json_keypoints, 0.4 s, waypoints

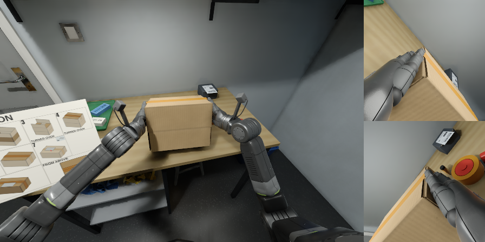R 544 -206 201, 55 82 -14, 77 -57 -29, 30, tips 54 104 74, 27 144 96, 4 154 101, -18 145 97, -40 123 85. L 562 -57 202, 35 -93 -14, -88 -37 29, 29, tips 55 -104 75, 27 -143 97, 4 -153 102, -18 -145 97, -40 -123 85. Base. Head -15 38. Camera 101 -22 558, 72 -20 -66, -25 -97 1
{"right": {"points": [478.2, -304.7, 218.2, 525.0, -191.9, 208.7, 563.4, -220.1, 194.2], "thumb": [54.1, 104.3, 74.2], "index": [26.9, 144.2, 96.3], "middle": [4.4, 154.2, 101.2], "ring": [-17.7, 145.4, 96.5], "little": [-39.9, 122.8, 85.0]}, "left": {"points": [520.3, 54.8, 218.8, 539.9, -65.8, 209.6, 583.5, -47.5, 195.1], "thumb": [54.8, -103.8, 74.7], "index": [27.0, -143.5, 97.0], "middle": [4.3, -153.1, 101.8], "ring": [-18.2, -145.4, 97.3], "little": [-39.8, -122.8, 85.0]}, "base": [0.0, 0.0, 0.000], "head": [-0.255, 0.671]}

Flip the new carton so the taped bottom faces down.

{"right": {"points": [489.8, -298.1, 248.8, 532.8, -185.5, 228.0, 563.5, -212.0, 202.9], "thumb": [54.1, 103.4, 75.0], "index": [26.9, 142.6, 97.4], "middle": [4.4, 151.4, 104.0], "ring": [-17.6, 142.5, 99.5], "little": [-40.0, 122.4, 85.4]}, "left": {"points": [535.7, 48.9, 248.2, 547.8, -71.2, 227.2, 585.2, -52.9, 201.4], "thumb": [57.4, -102.9, 74.7], "index": [26.8, -142.9, 96.8], "ring": [-17.4, -144.9, 97.4], "little": [-39.4, -122.5, 85.3]}, "base": [0.2, -0.1, 0.000], "head": [-0.255, 0.672]}
